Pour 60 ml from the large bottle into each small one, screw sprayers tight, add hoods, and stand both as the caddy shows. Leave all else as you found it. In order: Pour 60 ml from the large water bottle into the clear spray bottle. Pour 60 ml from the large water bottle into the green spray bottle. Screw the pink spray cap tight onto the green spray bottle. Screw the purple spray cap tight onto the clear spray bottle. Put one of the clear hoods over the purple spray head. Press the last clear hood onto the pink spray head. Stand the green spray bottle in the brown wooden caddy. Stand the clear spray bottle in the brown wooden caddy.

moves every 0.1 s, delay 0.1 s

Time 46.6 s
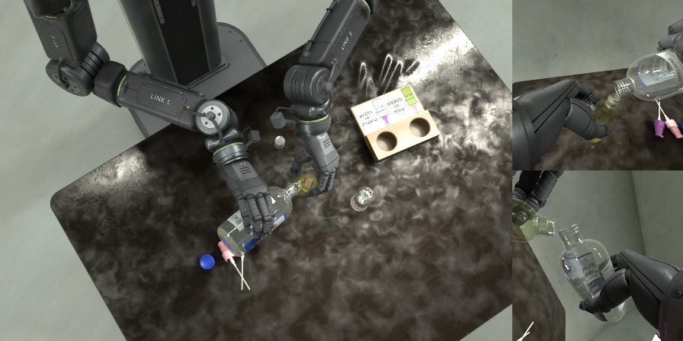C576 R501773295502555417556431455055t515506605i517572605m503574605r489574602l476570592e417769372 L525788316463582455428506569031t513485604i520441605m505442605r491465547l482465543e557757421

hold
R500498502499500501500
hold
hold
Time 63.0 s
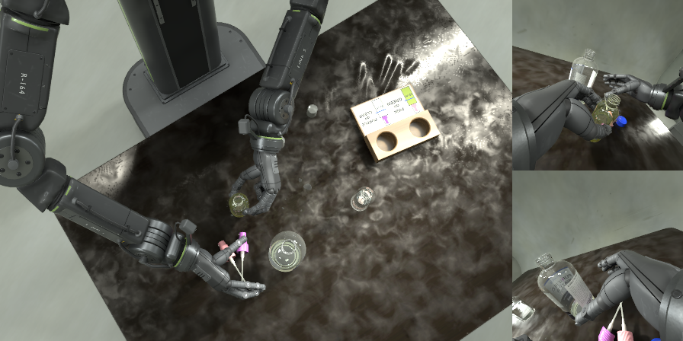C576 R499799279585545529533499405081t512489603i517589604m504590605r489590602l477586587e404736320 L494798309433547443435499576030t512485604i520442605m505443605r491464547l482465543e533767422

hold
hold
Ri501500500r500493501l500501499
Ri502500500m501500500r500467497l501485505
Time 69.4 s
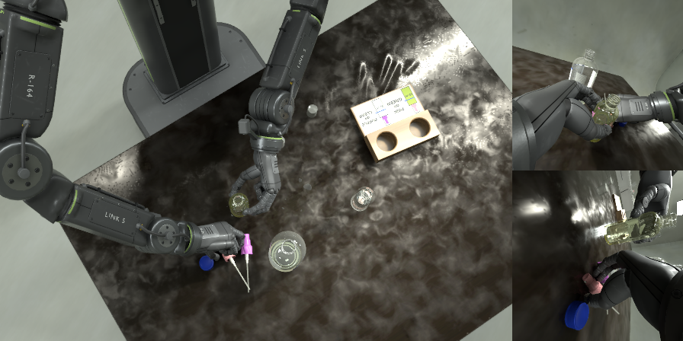C576 R486818287524589460586500552032t513517605i520562605m505562605r491534556l482533550e410724312 L494798309433547443435499576030t512485604i520442605m505443605r491464547l482465543e533767422

R504499496
hold
R501499500
Lt501479496i498510498
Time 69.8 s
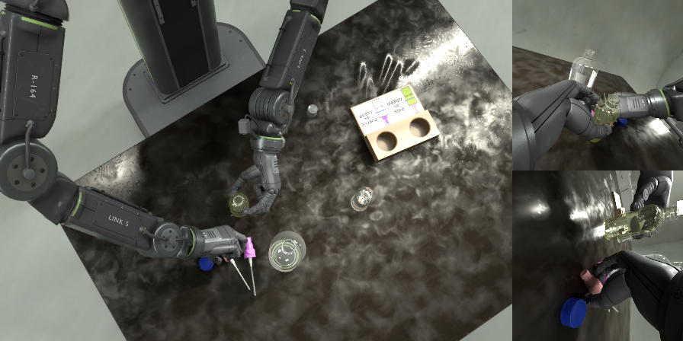C576 R486818286524589460586500552032t513517605i520562605m505562605r491534556l482533550e411725311 L494798309433547443435499576030t512485604i520442605m505443605r491464547l482465543e533767422

hold
hold
hold
Rt500506500i500496500m500495500
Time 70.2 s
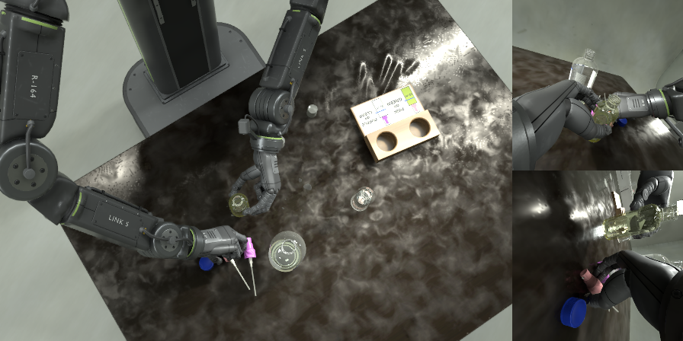C576 R486818286524588460586500552032t513517605i520562605m505562605r491534556l482533550e411725311 L494798309433547443435499576030t512485605i520442605m505443605r491464547l482465543e533767422

hold
Rm500495500
Rt500505500i500496500m500495500
Rm500495500
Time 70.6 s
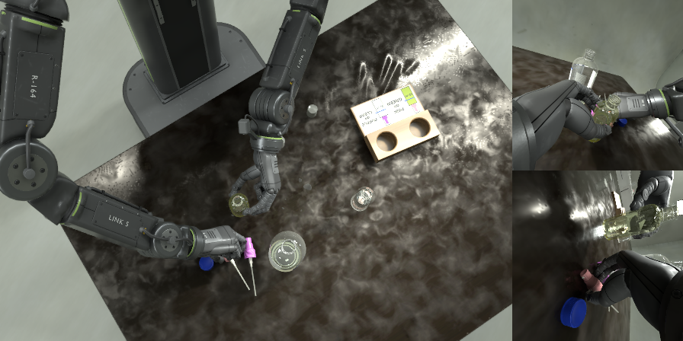C576 R486818286524588460586500552021t513523605i520557605m505556606r491534556l482533550e411725311 L494798309433547443435499576030t512485605i520442605m505443605r491464547l482465543e533767422

Rt500499500i500496501m500499500
Rt500501499i500501500m500499499
Rt500508498i500499499m500496498r500500499l501500499
Rt501515496i500496498m500493497r500500497l501500498
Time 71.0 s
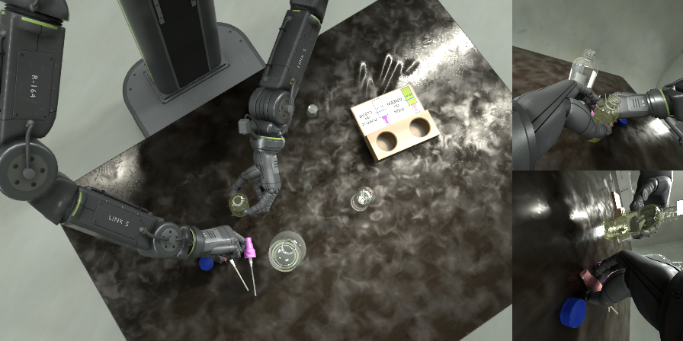C576 R486818286524588460586500552020t513523604i520556605m505555605r491534555l482533550e411725311 L494798309433547443435499576030t512485605i520442605m505443605r491464547l482465543e533767422

Rt501516495i499494498m500492497
Rt501515496l501500498
Ri499494499r500500498l501500498
Rm499491497r500500498
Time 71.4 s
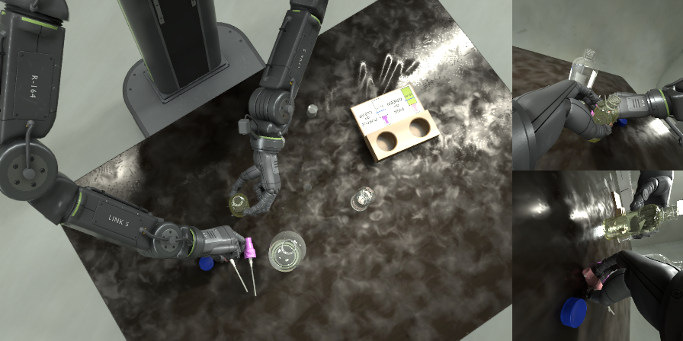C576 R486818286524588460586500552018t514525604i519556605m506555605r491533553l483533548e411725311 L494798309433547443435499576030t512485605i520442605m505443605r491464547l482465543e533767422

Ri500493499r500500498l500500498
Rt500515495r500500498l500500498
Ri499493498r500500498
R500496501t500516495r500500498l500500498
